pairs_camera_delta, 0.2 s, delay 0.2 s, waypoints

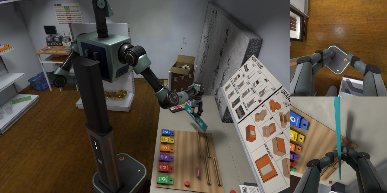R 386 148 1410, 7 91 42, 90 -23 37, 0, tips 0 -8 145, 12 9 146, -12 9 146. L -465 43 1620, -29 88 37, 11 -35 93, 39, tips 0 29 146, 12 -28 146, -12 -28 147. Base. Camera 1878, -3 -84 -55

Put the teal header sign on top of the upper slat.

R: position x=+0 y=-10 z=+6 rotation rx=-0.1 ry=+0.1 rz=+0.1 thumb thumb_x=+0 thumb_y=+28 thumb_z=-18 index index_x=+0 index_y=-23 index_z=-12 middle middle_x=+0 middle_y=-24 middle_z=-13 | L: position x=+0 y=+1 z=-2 rotation rx=+0.7 ry=+0.1 rz=+0.0 grip=-1 index index_x=+0 index_y=+0 index_z=+0 middle middle_x=+0 middle_y=+0 middle_z=+0 | base forward=+0 left=+0 turn_left=+0.0
